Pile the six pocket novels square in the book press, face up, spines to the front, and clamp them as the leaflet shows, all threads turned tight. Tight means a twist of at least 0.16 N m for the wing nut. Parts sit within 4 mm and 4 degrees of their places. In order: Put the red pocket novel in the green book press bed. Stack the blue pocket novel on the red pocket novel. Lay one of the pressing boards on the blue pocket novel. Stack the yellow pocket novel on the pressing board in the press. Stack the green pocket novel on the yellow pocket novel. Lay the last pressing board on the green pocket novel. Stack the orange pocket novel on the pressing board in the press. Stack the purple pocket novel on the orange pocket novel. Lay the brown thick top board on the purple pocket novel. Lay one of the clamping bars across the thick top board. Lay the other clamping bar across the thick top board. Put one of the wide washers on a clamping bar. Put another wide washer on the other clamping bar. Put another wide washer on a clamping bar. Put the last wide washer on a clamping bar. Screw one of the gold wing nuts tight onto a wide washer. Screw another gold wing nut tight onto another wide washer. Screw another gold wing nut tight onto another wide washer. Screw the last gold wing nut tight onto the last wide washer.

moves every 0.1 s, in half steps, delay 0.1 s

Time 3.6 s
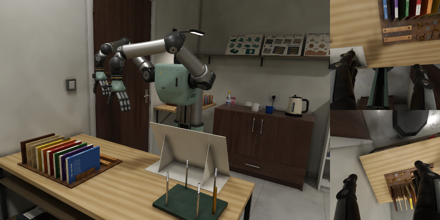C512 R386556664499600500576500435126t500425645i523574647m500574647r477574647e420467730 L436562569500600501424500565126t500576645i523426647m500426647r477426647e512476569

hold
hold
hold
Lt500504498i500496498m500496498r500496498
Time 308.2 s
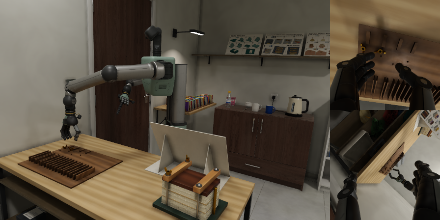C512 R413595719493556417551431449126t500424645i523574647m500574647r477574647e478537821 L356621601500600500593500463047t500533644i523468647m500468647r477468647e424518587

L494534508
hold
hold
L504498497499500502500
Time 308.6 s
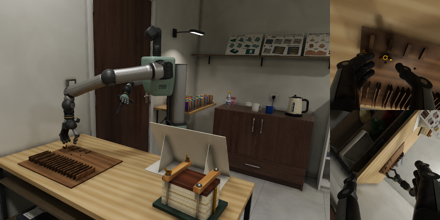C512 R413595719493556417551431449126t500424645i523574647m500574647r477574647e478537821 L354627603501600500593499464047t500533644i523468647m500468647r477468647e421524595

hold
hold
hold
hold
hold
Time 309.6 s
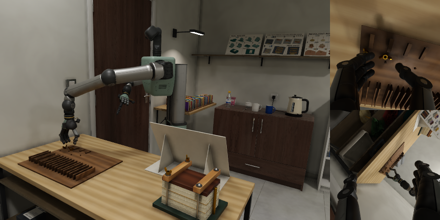C512 R413595719493556417551431449126t500424645i523574647m500574647r477574647e478537821 L354628603500600500593500464047t500533644i523468647m500468647r477468647e421524595

L508540502500502500500
L506542501i500501500m500501500r500501500
L502528501
L503514499
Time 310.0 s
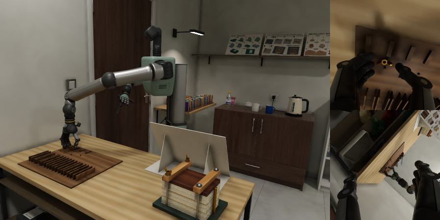C512 R413595719493556417551431449126t500424645i523574647m500574647r477574647e478537821 L355635603500600500593500463047t500533644i523469647m500468647r477468647e421529597

hold
hold
Lt500499501i500502500m500502500r500502500
Lt500495501i500505500m500505500r500505500
Lt500492500m500505500r500505500
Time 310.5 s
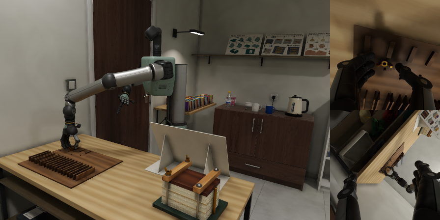C512 R413595719493556417551431449126t500424645i523574647m500574647r477574647e478537821 L355636603500600500593500463046t500533645i523469647m500469647r477469647e421530598

Lt500495500i500505500m500505500r500505500
Lt500494500i500505500m500505500r500505500
Lt500499500i500505500m500501500r500505500
Lt500498500i500501500m500502500r500501500
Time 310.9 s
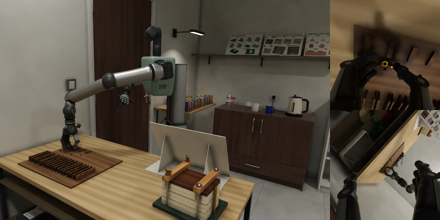C512 R413595719493556417551431449126t500424645i523574647m500574647r477574647e478537821 L355636603500600500593500463037t500528645i523475646m500474647r477475647e421530598

Lt500494498i500501499m500504498r500501499
Lt500490497i500502499m500506498r500502499
Lt500489497i500503499m500507498r500503499
L503496499t500490497i500503499m500509498r500504499
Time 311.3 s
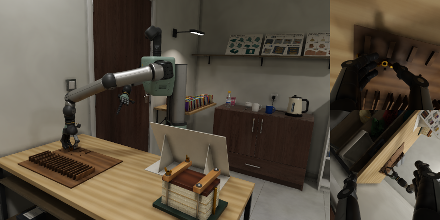C512 R413595719493556417551431449126t500424645i523574647m500574647r477574647e478537821 L355636603500600500593500464035t500526645i523478646m500473647r477478646e421530598

L503486499i500503500m500510498
L503472499m500512498
L503454499t500492498
L504448497i500501500r500501500
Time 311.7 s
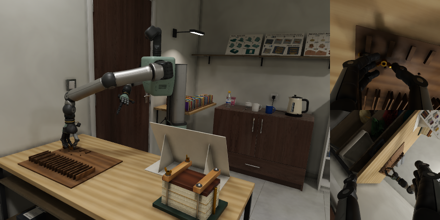C512 R413595719493556417551431449126t500424645i523574647m500574647r477574647e478537821 L355634603500600500593500463034t500524644i523481645m500472647r477481645e421528597

L504464497
L504486500
hold
Lt500492498i500501500m500514497r500501500
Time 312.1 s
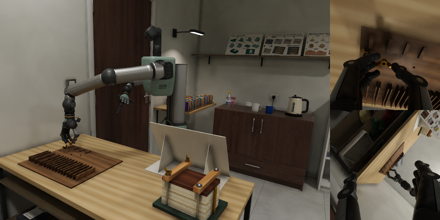C512 R413595719493556417551431449126t500424645i523574647m500574647r477574647e478537821 L355626603500600500593500463034t500523644i523481646m500472648r477482645e422524593

B500500501
B494502510
B485506527
B475510545
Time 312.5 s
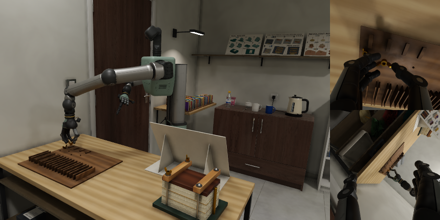C512 R413596718494556417551431449126t500424645i523574647m500574647r477574647e477537821 L356627602500600500593499464034t500524644i523482646m500472648r477483645e424524593

B468513555
B465514559
B468513555
B475510544
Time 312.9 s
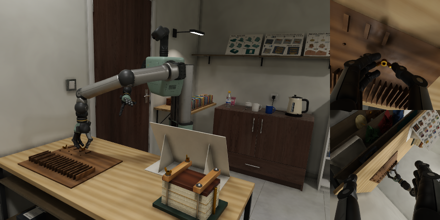C512 R424595704506556417559431458126t500424645i523574647m500574647r477574647e471537816 L386626580500600500598500479034t500524644i523482645m500472648r477483645e453523582

B485506527
hold
hold
hold
